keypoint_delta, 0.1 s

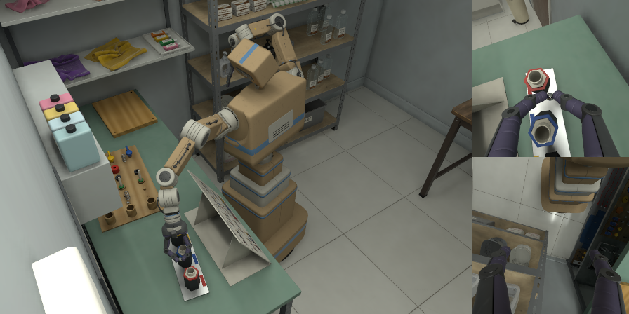R 0 1162 1891, 0 100 0, -68 0 -73, 126, tips 0 -74 146, 0 74 147. L -215 1263 813, 13 84 -52, -97 1 -22, 8, tips 0 12 146, 0 -13 146. Base. Camera 1400, 0 68 73, 100 1 0

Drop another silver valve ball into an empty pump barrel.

R500500500500500500500500500i500500500 L524501475523493495506493495t500493497i500513495 B500500500
